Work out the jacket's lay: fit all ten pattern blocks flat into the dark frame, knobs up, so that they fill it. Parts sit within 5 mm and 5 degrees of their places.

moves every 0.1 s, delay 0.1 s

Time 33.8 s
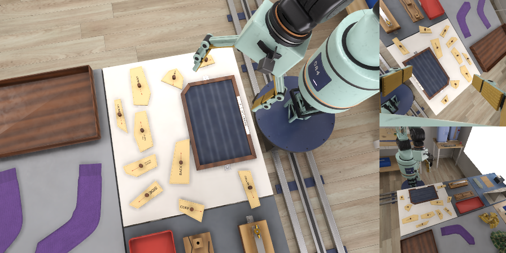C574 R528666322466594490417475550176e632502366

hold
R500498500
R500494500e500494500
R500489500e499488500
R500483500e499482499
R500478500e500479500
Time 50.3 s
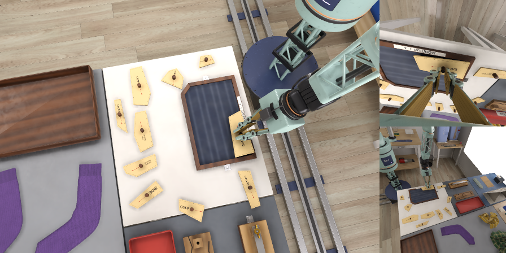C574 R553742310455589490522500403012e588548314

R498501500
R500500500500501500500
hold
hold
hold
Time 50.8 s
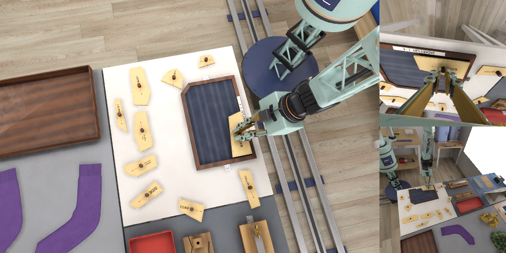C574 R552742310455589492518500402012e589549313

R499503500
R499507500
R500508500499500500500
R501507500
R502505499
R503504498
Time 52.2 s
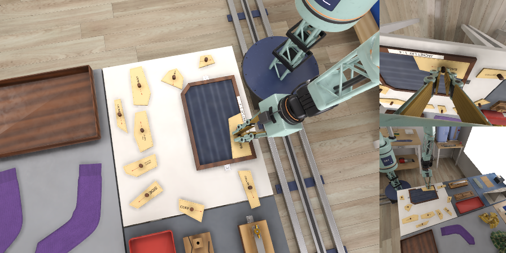C574 R553746310454588491518500402012e589554311

R500500500500500500510
R500500500500500500508
hold
hold
R500495500
R501484499500499499500
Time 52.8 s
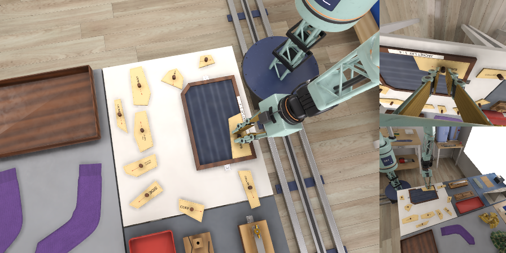C574 R553746310454588491518500402021e589553312

R496476500501498499509
R482479502501498500500
R466487502500498500500
R451494502500497500500
R444496503500496500500
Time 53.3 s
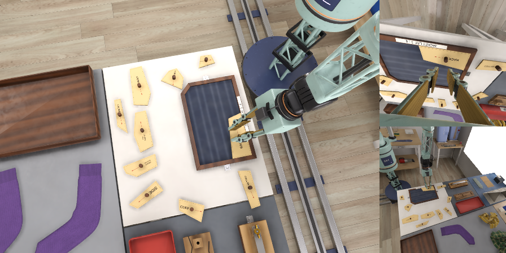C574 R546738310455589490521500402030e584545318

R442499503499496501500
R442500503499495501500
R442500503499495501500
R441500503499495501500
R442500503499496501500
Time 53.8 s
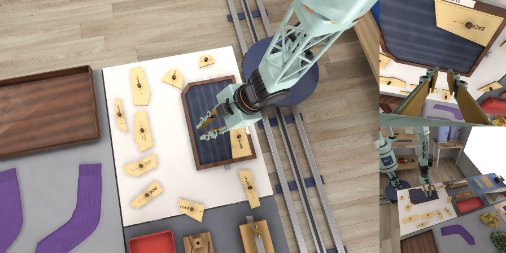C574 R516737312456589487529500404030e561544333

R442499503499496501500
R442499503499496502500
R442500503499495502500
R442500503499495502500
R444501503499496501500
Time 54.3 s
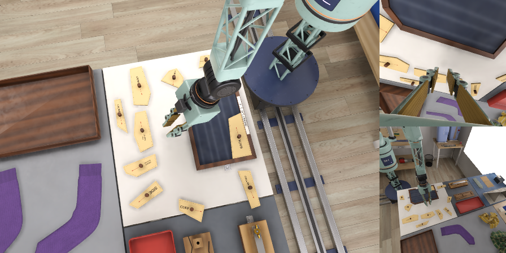C574 R485737315456588483536500407030e542547348

R451503503499497501500
R462507502499497502500
R474511501
R485515501499499501500
R493518499499499501500
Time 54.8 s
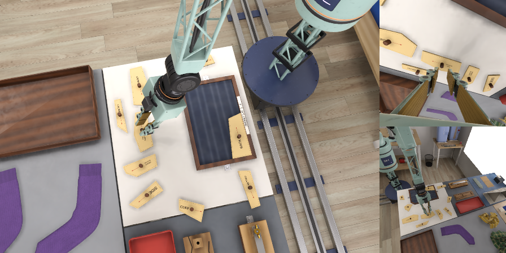C574 R461740317457588481542500409030e529556358

R497519499
R499517499
R500511500
hold
hold
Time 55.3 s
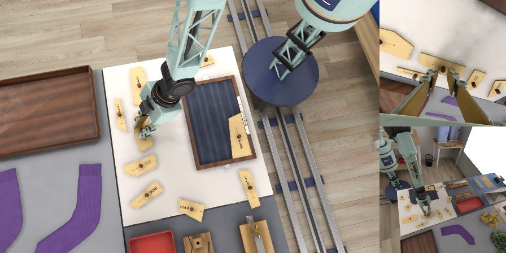C574 R460748317457588480542500409030e527562357

hold
R500500500500500500470
R500501500
hold
hold
hold
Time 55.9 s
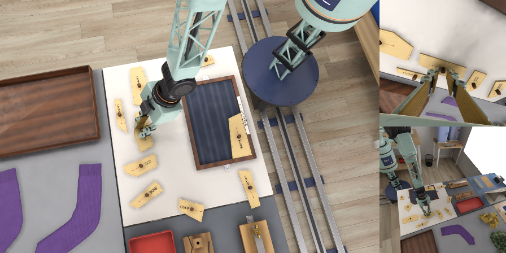C574 R460748317456588480542500409020e527562357

hold
R500499500
R500490500
R501478500
R510474504
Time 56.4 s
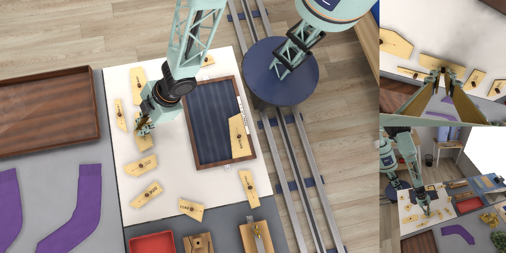C574 R460746317456587479542500409013e527561357

R521477509
R533486514500501500500
R542491517
R547497519
R548499520501501499500
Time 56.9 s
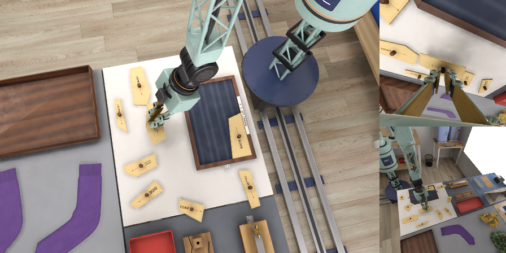C574 R475737322455587479542499409013e533549357

R548501521
R549502521
R548501520501501499500
R548500520
R548501520501501499500
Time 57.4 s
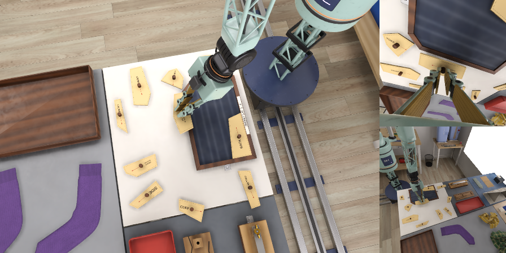C574 R501736332455587479541499409013e539545352

R547501520501501499500
R547501519
R547501519501501499500
R548501520
R547502520501501499500
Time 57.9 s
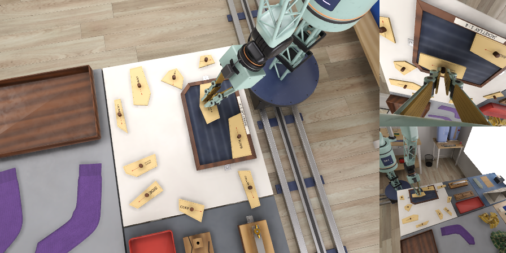C574 R526736342455587480539499408013e547546343

R542505517501501500500
R533509514501501500500
R522513509
R513516506
R505513502
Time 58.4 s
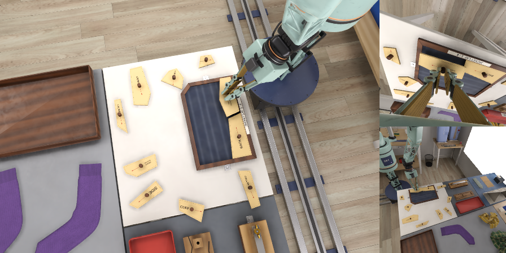C574 R544740349455587481538500408013e554555332

hold
R500500500
hold
hold
R500503500
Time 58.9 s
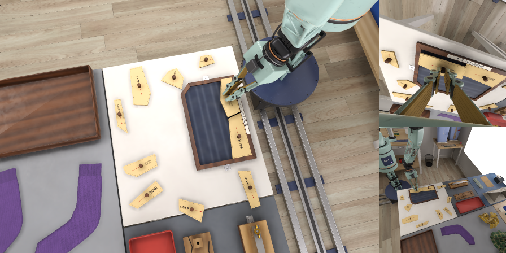C574 R545743350455588481538500408013e554559330

R501506500
R501508500
R501507500
R502505502
R504504504
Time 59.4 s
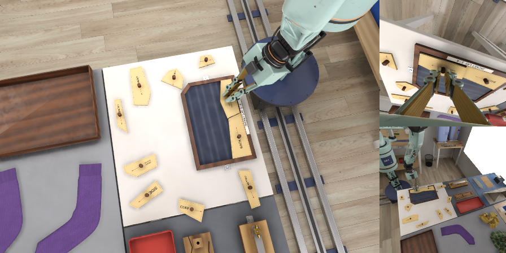C574 R545746350455588481538500408013e554563329

hold
R502502501
R501502501
hold
hold
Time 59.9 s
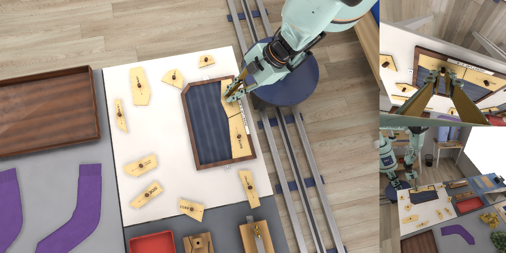C574 R546747350455587481538500408013e554565328

R500500500500500500500
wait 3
R500500500500500500510
R500500500500500500508
hold
hold
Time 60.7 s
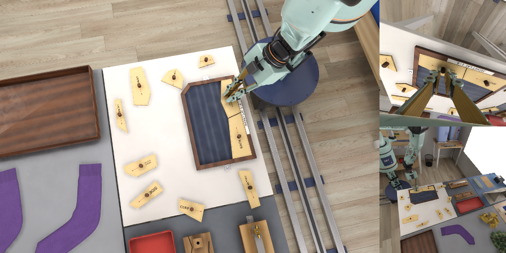C574 R546747350455587481538500408018e554565328

R500497500
R501486501500500499500
R500476498500500499509
R495476487500502500500
R490485472501505500500
